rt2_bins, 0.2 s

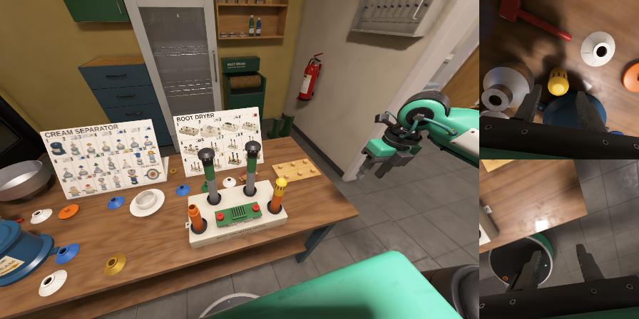R 353 -498 252, 1 -1 -100, -17 -98 0, 50. L 584 724 91, -1 0 -100, 26 -97 0, 52. Base. Head -15 42. Camera 134 -21 616, 72 -19 -67, -26 -97 0

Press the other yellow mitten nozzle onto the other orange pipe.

0 128 128 128 128 128 128 138 127 128 116 126 129 128 144 128 128 128 128 128
